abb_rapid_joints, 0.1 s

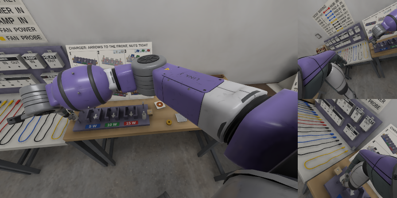R joints 101 3 -91 80 40 -82 85, 557 99 87, -1 -2 -100, 100 -6 -1, 6, tips 15 31 124, 15 61 126, 7 44 65, -10 42 58. L joints 125 116 -46 138 112 -95 27, 240 360 377, 0 0 -100, -100 0 0, 96, tips 15 12 123, 21 -106 124, 4 -106 125, -13 -107 122. Torso joints 441. Base. Head -32 49. Camera 149 -41 502, 56 -35 -75, -53 -85 0
T_ROB_R: MoveAbsJ [101.2,3.2,-91.1,80.5,40.4,-82.3,84.8], vmax, fine, tool0;
T_ROB_R: g_MoveTo 6.2;
T_ROB_R: Set_thumb [15.2,31.2,124.0];
T_ROB_R: Set_index [15.4,60.7,125.7];
T_ROB_R: Set_middle [6.7,44.2,64.9];
T_ROB_R: Set_ring [-10.0,42.3,58.2];
T_ROB_L: MoveAbsJ [125.1,115.8,-45.5,137.8,112.4,-94.6,27.4], vmax, fine, tool0;
T_ROB_L: g_MoveTo 96.0;
T_ROB_L: Set_thumb [15.1,12.0,123.1];
T_ROB_L: Set_index [21.1,-105.7,124.2];
T_ROB_L: Set_middle [4.0,-106.2,125.3];
T_ROB_L: Set_ring [-12.5,-106.9,121.5];
Set_torso [440.7];
Set_base [0.0,0.0,0.0];
Set_head [-31.8,48.7];

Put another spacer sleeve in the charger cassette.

T_ROB_R: MoveAbsJ [101.2,3.2,-91.3,80.5,40.0,-82.4,84.9], vmax, fine, tool0;
T_ROB_R: g_MoveTo 0.0;
T_ROB_R: Set_thumb [16.1,36.2,123.0];
T_ROB_R: Set_index [16.4,55.7,123.7];
T_ROB_R: Set_middle [6.7,44.2,65.9];
T_ROB_R: Set_ring [-10.0,42.2,58.7];
Set_head [-31.6,48.6];
